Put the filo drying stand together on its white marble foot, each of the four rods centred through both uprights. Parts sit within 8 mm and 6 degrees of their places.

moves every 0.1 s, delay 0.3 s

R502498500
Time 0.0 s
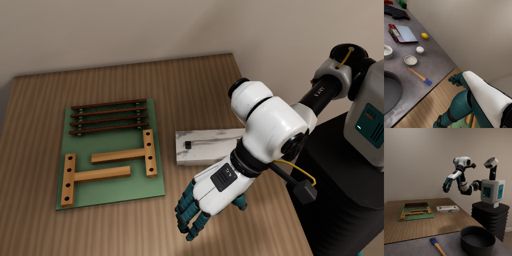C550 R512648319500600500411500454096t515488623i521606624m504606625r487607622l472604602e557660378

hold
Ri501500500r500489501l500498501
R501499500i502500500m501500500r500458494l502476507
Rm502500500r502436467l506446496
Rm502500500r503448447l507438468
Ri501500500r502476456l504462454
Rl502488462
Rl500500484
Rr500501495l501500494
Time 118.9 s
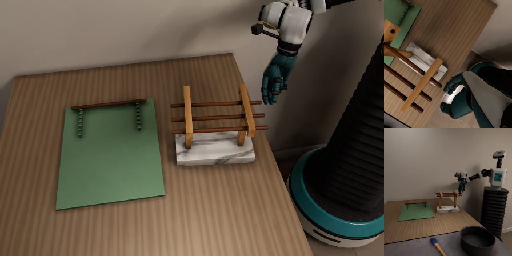C550 R560676426492559420485579559024t515527624i523566625m506566625r490540566l479539559e592655516

R468512551521497499500
R466517550520497499500
R466520549518497500500
R465523546517498501500
R465526543517499502500
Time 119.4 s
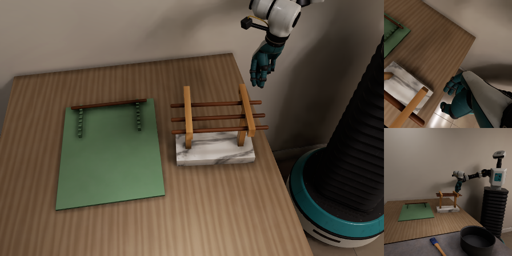C550 R551681450496582443483556581024t515527624i523566625m506566625r490540566l479539559e591647524

R466528538516499502500
R468527534515499502500
R476520527513500501500
R483513520510501501500
R492506510506500501500
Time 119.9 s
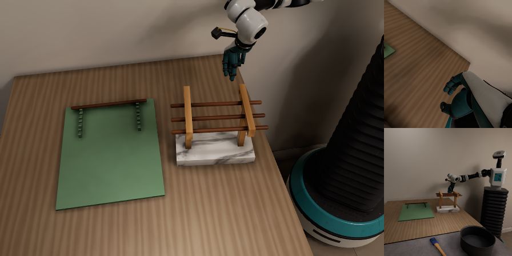C550 R532695474497595469480529593024t515527624i523566625m506566625r490540566l479539559e591647525

hold
hold
hold
hold
B504496499
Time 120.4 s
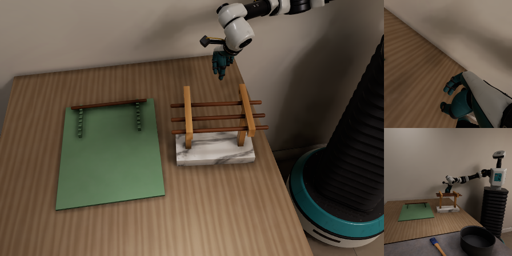C550 R526701482496598481479517596024t515527624i523566625m506566625r490540566l479539559e592651521

B511489499
B519482498
B526475496
B533469495
B538464495
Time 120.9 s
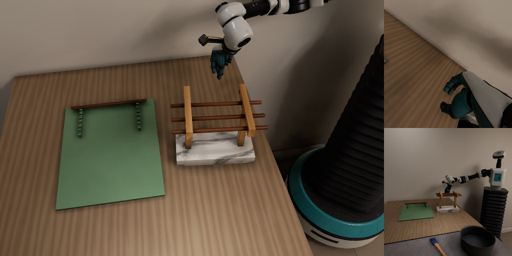C550 R523700482495598481479517596024t515527624i523566625m506566625r490540566l479539559e589651520

B542460495
B545457494
B546455494
B547455494
B546456494
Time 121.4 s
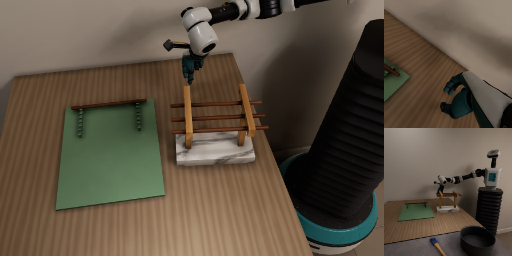C550 R495701476495598481481518597024t515527624i523566625m506566625r490540566l479539559e565651514

B543458494
B540461495
B536466495
B530472496
B523478497
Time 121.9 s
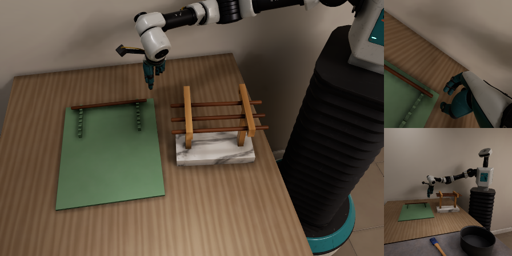C550 R462701470495598482484517597024t515527624i523566625m506566625r490540566l479539559e533651507

B516484498
B508492499
hold
hold
hold
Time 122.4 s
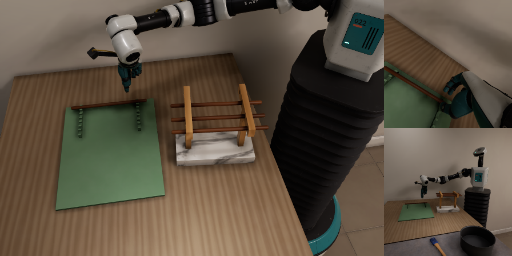C550 R444701467495598482485517597024t515527624i523566625m506566625r490540566l479539559e513650504

hold
hold
hold
hold
hold
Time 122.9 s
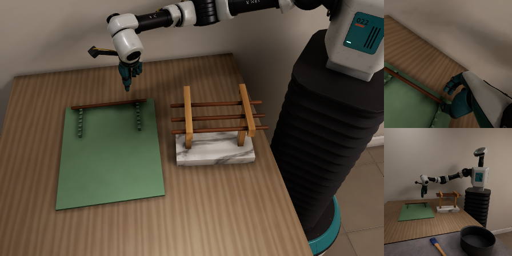C550 R445701467495598482485517597024t515527624i523566625m506566625r490540566l479539559e513651503

hold
hold
R502507500
R501518499
R502527498
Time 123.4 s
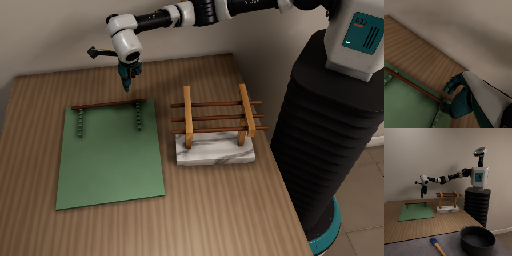C550 R444701467495598482485517597024t515527624i523566625m506566625r490540566l479539559e512651503

R503530497500500501500
R503527498
R502522499
R501515499
R502510500
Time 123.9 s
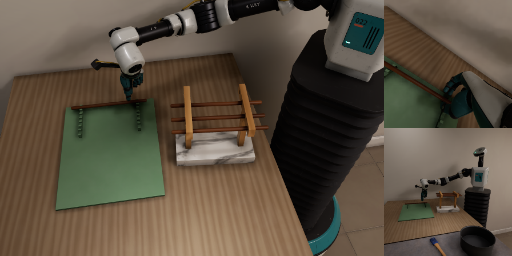C550 R445714467495598482485517597024t515527624i523566625m506566625r490540566l479539559e514656501

R502505500
hold
hold
hold
Rt501513499i499495500m498493499
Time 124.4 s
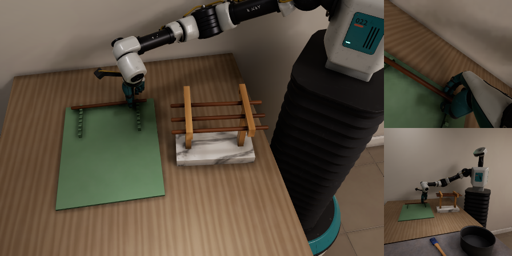C550 R445721467494598482485517597024t515527624i523566625m506566625r490540566l479539559e515660499

hold
Rt502514499i499495500m498493499
Rt501509499i499493499m499492499
R501498500t501513497
Rt502518494i499494499m500492498
Rt502522492i498493498m500491496
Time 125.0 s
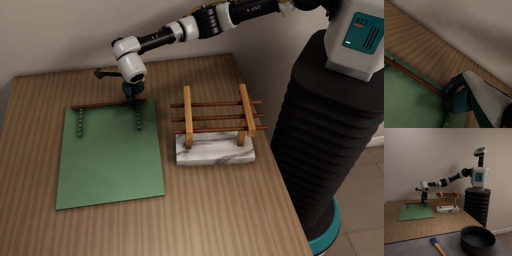C550 R445721466494598482485517597009t516538624i522562626m504561625r490540566l479539559e515660499

Rt502522492
Rt502522492i499492498m501490496
Rt502522491
hold
hold
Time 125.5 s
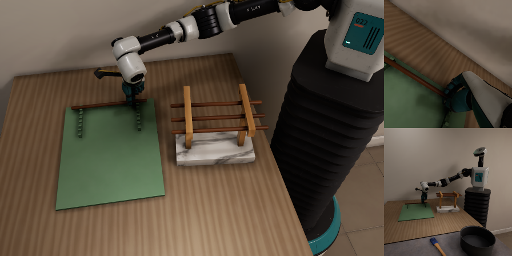C550 R445720466494598482485517597006t515539625i520561626m502560626r490540566l479539559e515660499

R501488500
R502477497499500500500
R507473484494499502500
R512474469488498503500
R514478460484498504500
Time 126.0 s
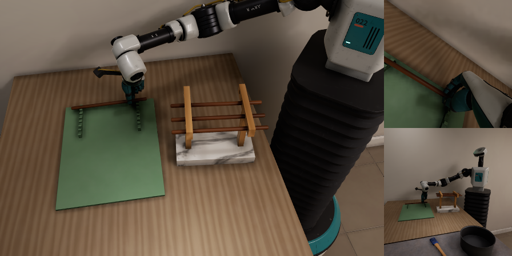C550 R445718466494598482485517597006t515540625i521562627m503561627r490540566l479539559e515659499

R513482458483497504500
R510487464486497504500
R506491475490498503500
R504495486494499501500
hold
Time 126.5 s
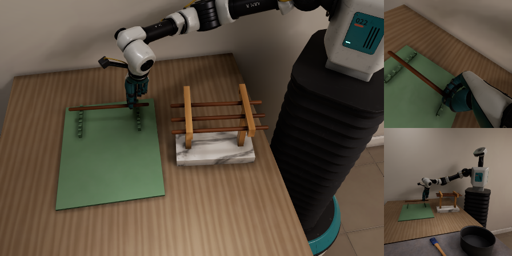C550 R450706448489590459479538590006t516541624i521563627m503560626r490540566l479539559e515655503

hold
hold
B499501500
B496505498
B492511495
B488518493
